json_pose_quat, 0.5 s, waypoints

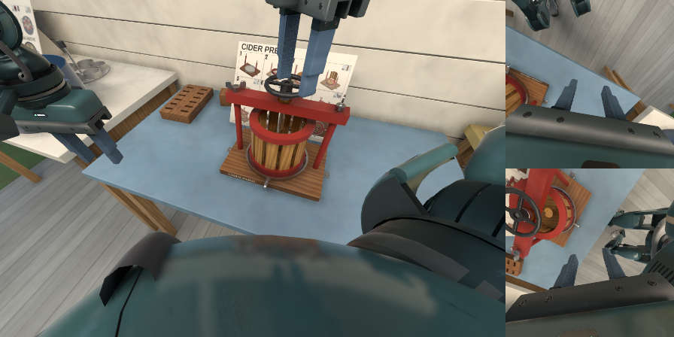R 304 -197 1103, 0 0 -100, -100 1 0, 46. L 439 121 965, 0 0 -100, 49 87 0, 46. Base. Head -26 51. Camera 98 -33 1220, 57 -27 -77, -43 -90 0
{"right": {"position": [0.304, -0.197, 1.103], "rotation": [0.002, -0.705, 0.710, 0.001], "gripper": 0.046}, "left": {"position": [0.439, 0.121, 0.965], "rotation": [0.002, 0.253, 0.967, -0.002], "gripper": 0.046}, "base": [0.000, 0.000, 0.000], "head": [-0.449, 0.885]}

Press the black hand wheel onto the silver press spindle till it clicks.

{"done": true}
